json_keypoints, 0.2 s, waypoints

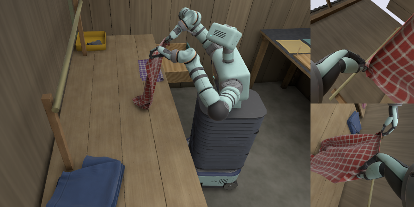R 449 -65 1230, 56 -37 -74, 55 84 0, 0, tips 10 35 105, 18 38 104, 3 41 107. L 529 173 1256, 67 -26 -70, -66 24 -71, 0, tips 15 -44 103, 20 -52 105, 6 -44 104. Base. Camera 541 1262 1893, -3 -75 -66, -100 0 4
{"right": {"points": [381.2, -19.9, 1318.2, 443.1, -73.0, 1229.6, 454.1, -56.3, 1229.6], "thumb": [10.2, 34.6, 104.9], "index": [17.7, 38.5, 104.2], "middle": [3.0, 40.8, 107.0]}, "left": {"points": [449.2, 203.8, 1340.0, 522.6, 175.1, 1248.9, 535.7, 170.4, 1263.2], "thumb": [14.6, -44.0, 103.2], "index": [20.2, -51.8, 105.3], "middle": [6.3, -44.1, 104.3]}, "base": [0.0, 0.0, 0.000]}

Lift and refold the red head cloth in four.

{"right": {"points": [363.3, -8.2, 1369.6, 427.0, -67.7, 1286.6, 438.9, -51.7, 1286.6], "thumb": [18.4, 73.7, 80.2], "index": [14.5, 15.9, 89.7], "middle": [5.1, 24.6, 96.9]}, "left": {"points": [437.0, 216.6, 1367.8, 510.6, 187.5, 1277.0, 523.7, 182.8, 1291.3], "thumb": [18.4, -75.9, 81.3], "index": [16.4, -27.9, 94.0], "middle": [4.5, -34.9, 98.7]}, "base": [0.5, 0.4, 0.000]}
